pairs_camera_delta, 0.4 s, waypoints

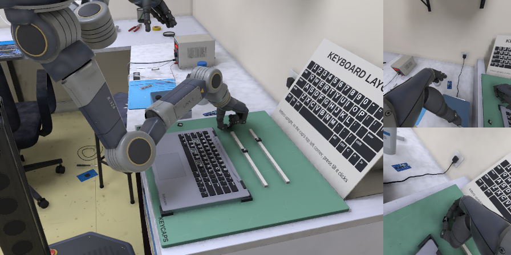R 120 2 1125, 1 85 53, 78 -33 52, 4, tips 18 33 107, 18 59 108, 6 44 70, -10 40 62, -21 39 56. L -102 -338 1163, 35 92 14, -65 35 -67, 96, tips 15 12 123, 21 -106 124, 4 -106 125, -13 -107 122, -28 -104 102. Base. Camera 607, 0 -85 -53

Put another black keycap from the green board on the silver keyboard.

R: position x=-14 y=-23 z=-28 rotation rx=+3.0 ry=+5.7 rz=-1.9 grip=-3 thumb thumb_x=+0 thumb_y=+4 thumb_z=-2 index index_x=+1 index_y=-5 index_z=-2 middle middle_x=+0 middle_y=+0 middle_z=-4 ring ring_x=+0 ring_y=+0 ring_z=-4 little little_x=+0 little_y=+1 little_z=-2 | L: position x=+0 y=+0 z=+0 rotation rx=+0.0 ry=+0.0 rz=-0.1 | base forward=+0 left=+0 turn_left=+0.0
